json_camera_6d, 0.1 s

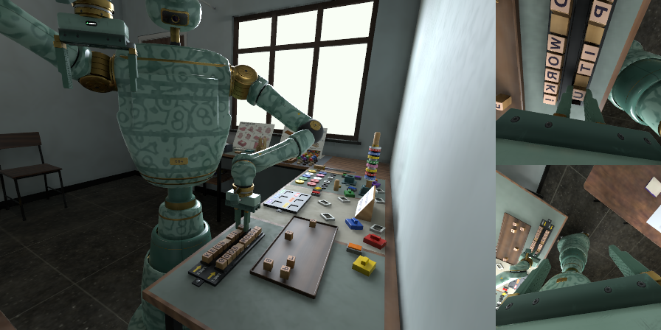R -304 -168 491, -4 97 25, -96 3 -27, 110. L -20 210 810, -3 97 25, -87 -15 47, 21. Base. Camera 437, 4 -97 -24
{"right": {"position": [-0.304, -0.168, 0.491], "rotation": [0.270, 0.248, -0.930, -0.962, 0.030, -0.272], "gripper": 0.110}, "left": {"position": [-0.020, 0.210, 0.810], "rotation": [-0.494, 0.202, -0.845, -0.869, -0.150, 0.472], "gripper": 0.021}, "base": [0.000, 0.000, 0.000]}

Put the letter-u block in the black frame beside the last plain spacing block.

{"right": {"position": [-0.304, -0.168, 0.491], "rotation": [0.270, 0.248, -0.930, -0.962, 0.030, -0.272], "gripper": 0.110}, "left": {"position": [-0.020, 0.216, 0.811], "rotation": [-0.494, 0.202, -0.846, -0.869, -0.150, 0.472], "gripper": 0.013}, "base": [0.000, 0.000, 0.000]}
